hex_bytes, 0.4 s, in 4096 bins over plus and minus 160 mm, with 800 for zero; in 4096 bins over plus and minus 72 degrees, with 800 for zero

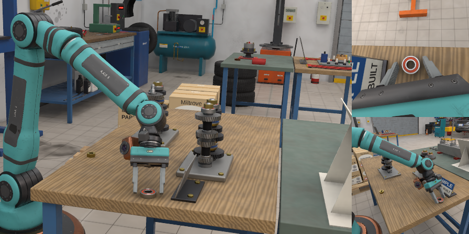R -55 516 1286, 2 82 -57, -100 0 -4, 63. Base. Camera 536, 1 23 97, 100 -5 0

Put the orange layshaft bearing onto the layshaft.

7FB7FB800800800800B0A800800800
